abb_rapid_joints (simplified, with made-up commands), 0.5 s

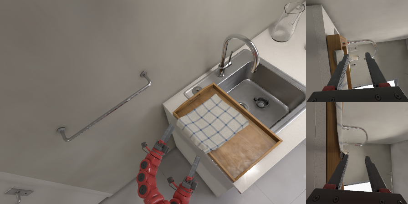R joints 10 -1 -31 13 6 32 19, 499 -161 993, 41 -87 27, -12 25 96, 44. L joints -51 16 25 2 -42 25 -24, 702 -160 1003, 36 -92 14, -5 13 99, 44. Torso joints 704. Camera 339 -16 1924, 51 -14 -85, -56 -81 -20
T_ROB_R: MoveAbsJ [9.6,-1.2,-30.9,12.9,5.8,32.0,19.2], v10, fine, tool0;
T_ROB_R: g_MoveTo 43.6;
T_ROB_L: MoveAbsJ [-50.7,15.7,25.0,1.6,-41.8,25.5,-23.9], v10, fine, tool0;
T_ROB_L: g_MoveTo 44.2;
Set_torso [704.4];

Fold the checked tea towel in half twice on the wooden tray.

T_ROB_R: MoveAbsJ [10.3,-1.1,-30.6,12.5,6.3,32.2,19.8], v80, fine, tool0;
T_ROB_L: MoveAbsJ [-50.2,16.0,24.5,1.1,-42.5,25.8,-25.4], v80, fine, tool0;
Set_torso [671.9];
